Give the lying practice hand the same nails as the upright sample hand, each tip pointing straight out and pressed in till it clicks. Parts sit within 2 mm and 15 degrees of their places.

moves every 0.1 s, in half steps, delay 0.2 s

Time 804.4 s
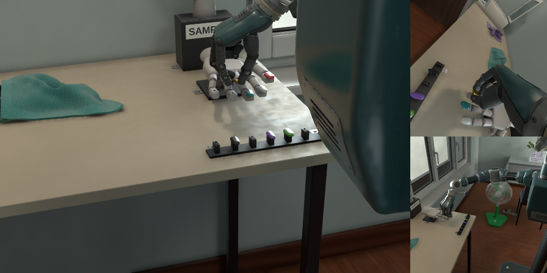C527 R511605523492599509401493489006t517530625i522555625m504546618r491533567l480534560e605550478

hold
R498508500512504503500
R496518502524506509500
R498520496529508511500
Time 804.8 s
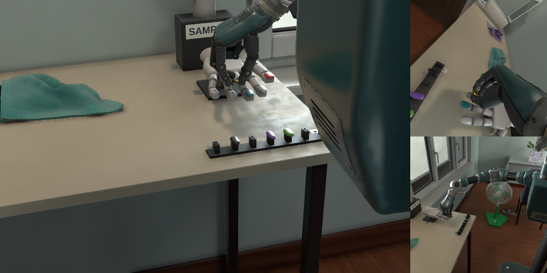C527 R511605523492599509401493489006t517530625i522555625m504546618r491533567l480534560e605550478

R500514492526508509500e530498494
R500506494508504504500e508496500
R498504498490502497500
R496506500482500493500
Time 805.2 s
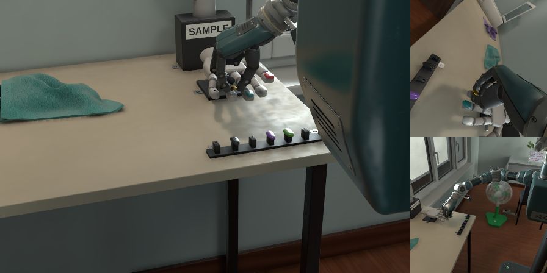C527 R511609524487595528401489493006t517530625i522555625m504546618r491533567l480534560e612550477

R496504498482500495500
R500502498486500495500
R500504496490500497500t502500499i499499500
Ri498499500m501501502
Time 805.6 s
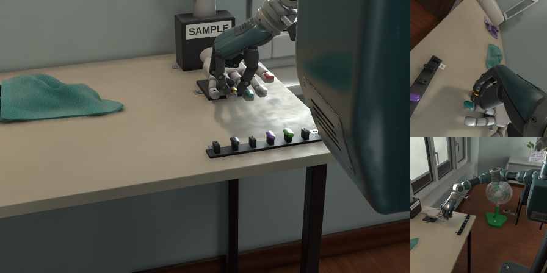C527 R511610524490598518401491494006t517530625i522555625m504546618r491533567l480534560e608551478

Rt503500499
Rt502501500i498498500m501503504
Rt501502500i500497500m501505505
R500502498500500498500t499503500i501497499m500506505
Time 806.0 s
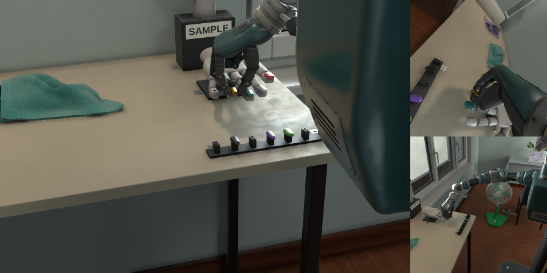C527 R511610523491599514400492495006t519529624i520555626m505545617r491533567l480534560e607551478

R500504500498498496500
R498506500494496496500
R498508498492494496500
R498508496492494496500
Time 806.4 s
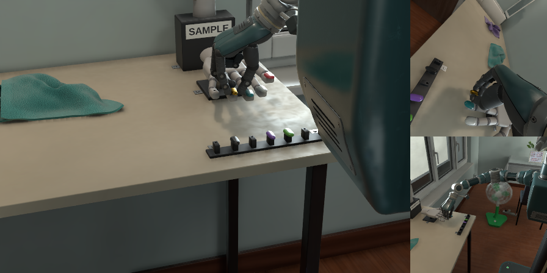C527 R511610523492599513400493494005t519530624i521554626m505545618r491533567l480534560e606551478

R498510496492494496500
R498512496494496498500t499500500i500501500m499502500
R500514494496498498500m499504500
R500516494t498501500i501502500m498507502
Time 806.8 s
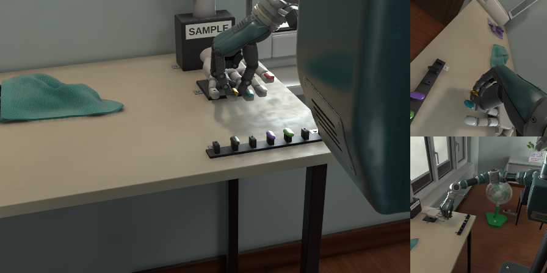C527 R511610524494600507401495491004t518530624i521554625m505544618r491533567l480534560e603552478

R500516496m498511506
R502516496t498502500m498514509
R502518494i500499500m500513510
R500522494t499502500m502511509
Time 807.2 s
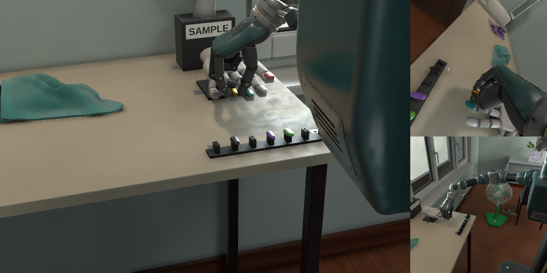C527 R511611523494600506401495490006t517529625i521555625m505544614r491533567l480534560e602553478

R500524492t501500500i499497500m502509508
R502524492t502500500i498497499m502508508
R502524492t503500500i498496499m501506507
Rt504500500m499505507
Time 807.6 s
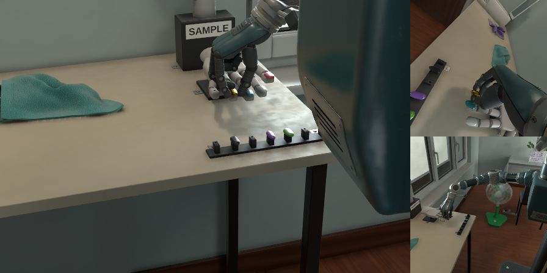C527 R511611523494600506401494490007t516529625i521555626m505546615r491533567l480534560e602553478

Rt505501500i500498499m498506507
Rt505502500i501499499m498507508
hold
Rt495505499i502502501m500507507
